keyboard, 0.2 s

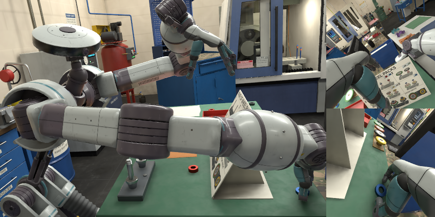R 393 540 743, 0 100 0, 48 -1 88, 32, tips 24 22 137, 24 95 138, 9 54 93. L 147 151 911, 0 100 0, -99 0 13, 119, tips 21 14 152, 30 -130 154, 6 -130 154. Base. Camera 546, -3 28 96, 99 11 0

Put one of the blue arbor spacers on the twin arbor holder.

R> f3
